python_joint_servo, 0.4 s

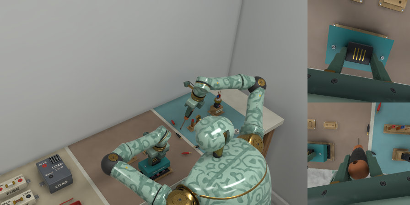R joints 151 54 -108 121 -104 106 -159, 453 -232 276, 29 1 -96, 14 -99 4, 33. L joints 111 18 -95 114 -126 102 57, 446 17 100, 19 -3 -98, -14 -99 0, 51. Torso joints 229. Base. Camera -365 853 1373, 56 -56 -61, -70 -72 2
right.servo_j([2.637, 0.943, -1.888, 2.106, -1.813, 1.846, -2.768])
right.gripper.move(0.033)
left.servo_j([1.944, 0.315, -1.658, 1.989, -2.207, 1.772, 0.992])
left.gripper.move(0.051)
torso.move(0.229)
base.move(0.000, 0.000, 0.000)

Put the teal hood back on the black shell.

right.gripper.move(0.000)
left.servo_j([1.904, 0.311, -1.680, 1.993, -2.242, 1.743, 1.020])
left.gripper.move(0.041)
